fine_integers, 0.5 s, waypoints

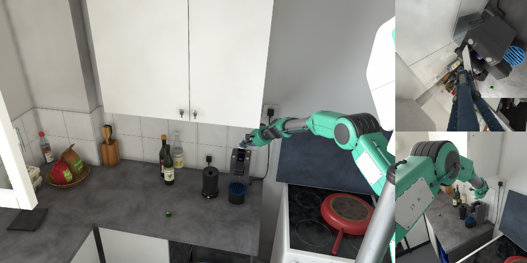R 899 596 321, 43 60 -68, -8 -72 -69, 2. Camera -631 511 1284, 84 19 -50, 22 -98 0
89936,59575,32053,-23483,3058,-4881,199

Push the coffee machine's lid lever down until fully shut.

86521,59815,28075,-24150,3125,-4482,0
